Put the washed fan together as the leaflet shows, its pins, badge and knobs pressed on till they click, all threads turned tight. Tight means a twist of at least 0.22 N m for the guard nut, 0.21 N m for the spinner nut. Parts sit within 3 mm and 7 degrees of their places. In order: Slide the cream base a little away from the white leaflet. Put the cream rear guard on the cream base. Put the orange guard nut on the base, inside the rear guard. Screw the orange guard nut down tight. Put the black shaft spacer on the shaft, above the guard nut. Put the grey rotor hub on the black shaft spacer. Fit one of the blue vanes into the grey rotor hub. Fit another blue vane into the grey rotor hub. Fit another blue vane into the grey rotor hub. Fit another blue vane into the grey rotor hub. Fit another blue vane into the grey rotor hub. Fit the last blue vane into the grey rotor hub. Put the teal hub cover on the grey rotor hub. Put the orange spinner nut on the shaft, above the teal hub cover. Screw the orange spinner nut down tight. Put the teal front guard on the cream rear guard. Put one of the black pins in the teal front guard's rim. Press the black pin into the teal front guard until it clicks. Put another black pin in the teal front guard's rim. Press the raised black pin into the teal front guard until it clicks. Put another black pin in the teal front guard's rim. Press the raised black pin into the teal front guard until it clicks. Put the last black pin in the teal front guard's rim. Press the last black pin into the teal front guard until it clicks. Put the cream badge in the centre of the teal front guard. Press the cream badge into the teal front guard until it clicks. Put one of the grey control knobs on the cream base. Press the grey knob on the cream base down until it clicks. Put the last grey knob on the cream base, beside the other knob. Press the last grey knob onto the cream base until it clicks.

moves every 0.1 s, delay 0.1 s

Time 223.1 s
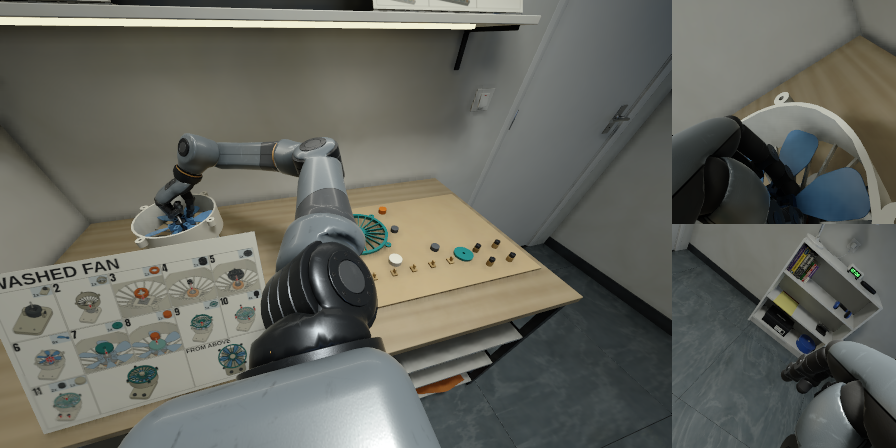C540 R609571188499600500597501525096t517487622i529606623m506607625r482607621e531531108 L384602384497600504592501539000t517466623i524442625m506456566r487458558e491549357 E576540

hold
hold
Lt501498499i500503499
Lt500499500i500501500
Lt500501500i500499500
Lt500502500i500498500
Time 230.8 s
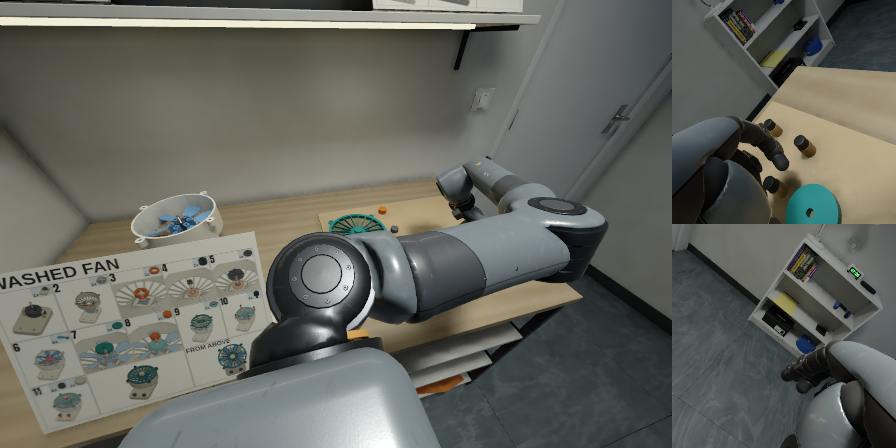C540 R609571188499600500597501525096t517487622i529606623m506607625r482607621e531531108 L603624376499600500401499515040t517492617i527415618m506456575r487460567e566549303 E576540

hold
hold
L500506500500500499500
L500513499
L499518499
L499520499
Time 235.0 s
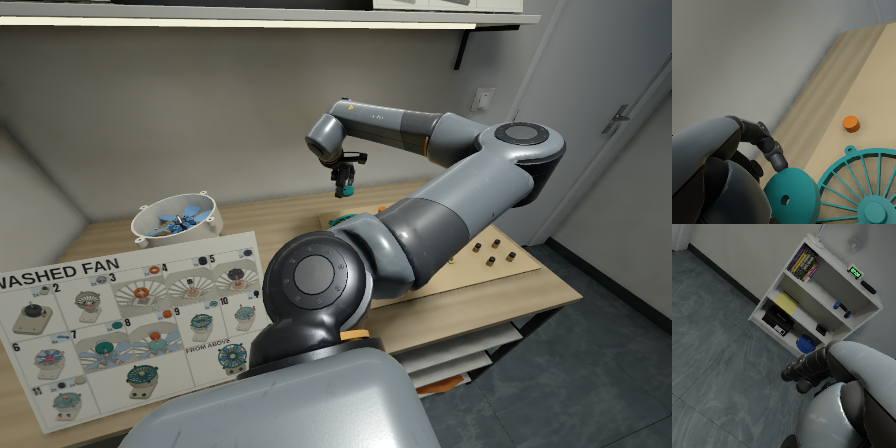C540 R609571188499600500597501525096t517487622i529606623m506607625r482607621e531531108 L498589401502600501483501402034t517488612i527419614m506456567r487459559e555532322 E576540

L439494497500472500500e487504520
L439494496500472501500e486505520
L439495495500472501500
L440496494500472501500
L440496493500472501500
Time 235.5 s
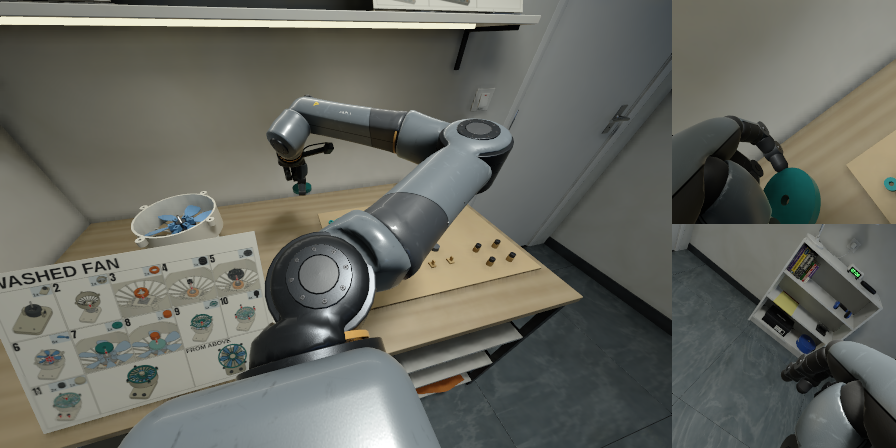C540 R609571188499600500597501525096t517487622i529606623m506607625r482607621e531531109 L465586399501600502535501406034t517488612i527419614m506456567r487459559e546535334 E576540

L440497492500472500500
L440497491500472500500
L440498490500472501500
L440499489500472501500
L440499487500472501500
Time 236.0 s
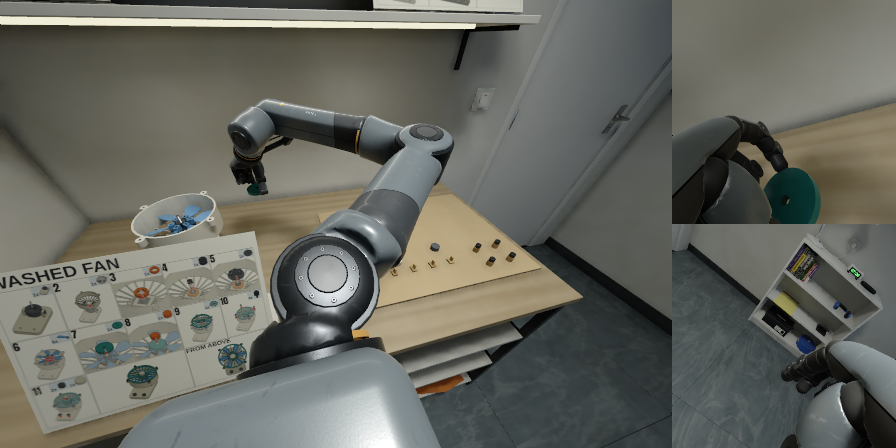C540 R609571188499600500597501525096t517487622i529606623m506607625r482607621e531531108 L433585393501600502577501436034t517488612i527419614m506456567r487459559e531540347 E576540

L439500486500475501500
L438502485500478501500
L437503482500481501500
L439505481500486500500e451495511
L442508480500491500500e450491507
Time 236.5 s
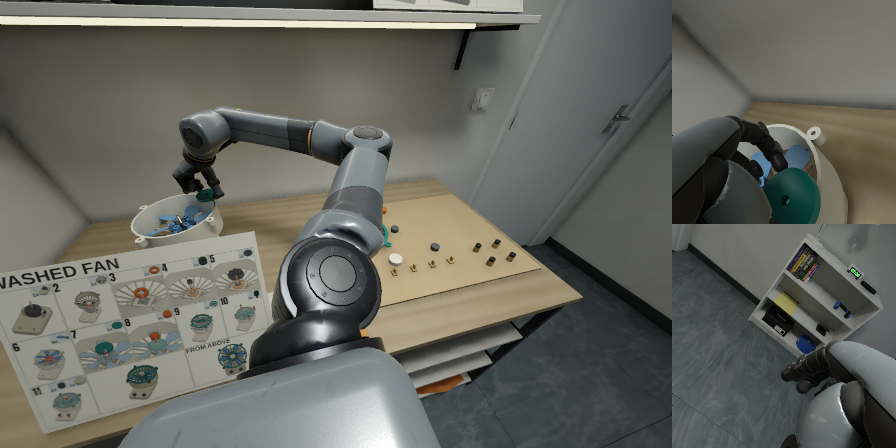C540 R609571188499600500597501525096t517487622i529606623m506607625r482607621e531531108 L400586384500600502596501470034t517488612i527419614m506456567r487459559e507542355 E576540

L449512481500495501500e457489502
L465516485500497501500e469494500
L482517491
L494511496
L500504500
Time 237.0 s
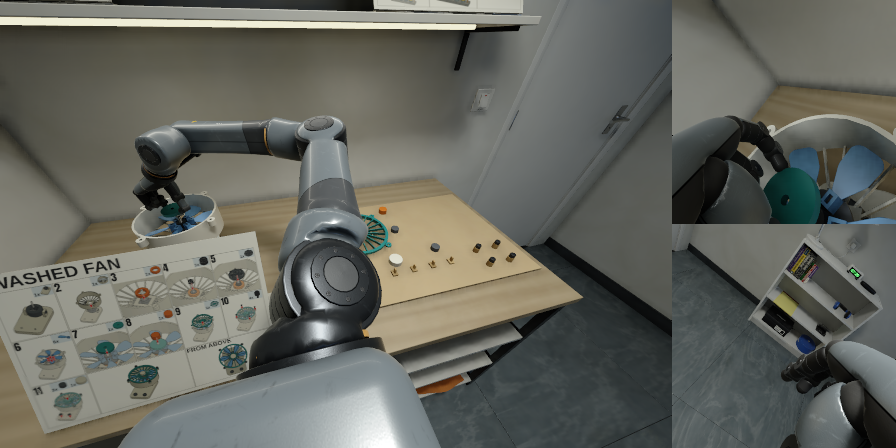C540 R609571188499600500597501525096t517487622i529606623m506607625r482607621e531531108 L383593377499600502597501476034t517488612i527419614m506456567r487459559e492539356 E576540

hold
hold
L501502500498500501500
L502505501497500502500
L502508502497501501500
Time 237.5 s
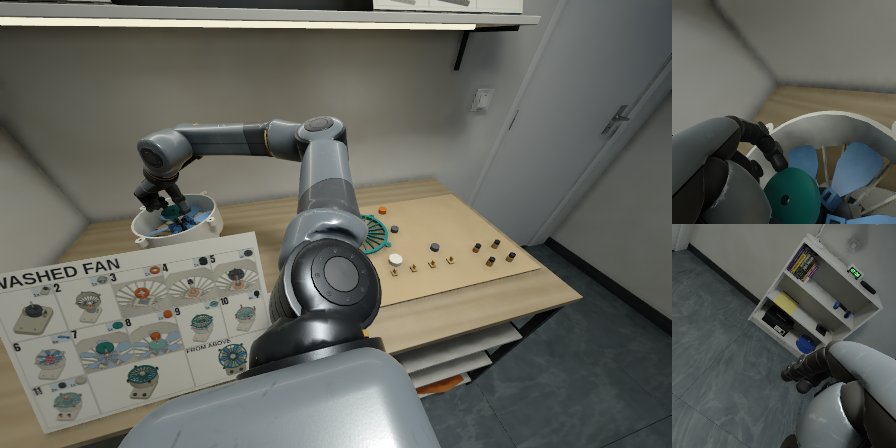C540 R609571188499600500597501525096t517487622i529606623m506607625r482607621e531531109 L383594377498600500597502476034t517488612i527419614m506456567r487459559e493540356 E576540

L501510501
L500511500
L500512499
L500512499
L500512500
